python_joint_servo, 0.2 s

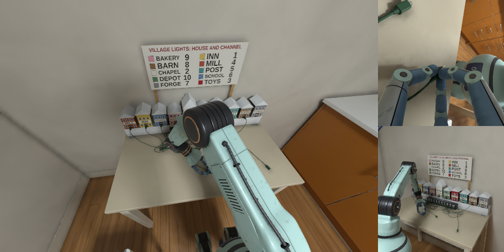R joints -23 47 94 152 -82 42, 344 49 850, -47 -67 -58, -86 20 47, 5, tips 0 -14 145, 4 2 141, -11 7 146. Torso joints 253. Base. Camera 54 198 1503, 69 -10 -71, -14 -99 0
arm.servo_j([-0.406, 0.826, 1.645, 2.653, -1.436, 0.735])
arm.gripper.move(0.005)
arm.move_thumb(0.000, -0.014, 0.145)
arm.move_index(0.004, 0.002, 0.141)
arm.move_middle(-0.011, 0.007, 0.146)
torso.move(0.253)
base.move(0.000, 0.000, 0.000)

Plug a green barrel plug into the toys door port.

arm.servo_j([-0.407, 0.787, 1.664, 2.644, -1.435, 0.732])
arm.gripper.move(0.000)
arm.move_thumb(0.000, -0.005, 0.141)
arm.move_index(0.000, 0.001, 0.139)
arm.move_middle(-0.002, -0.004, 0.140)
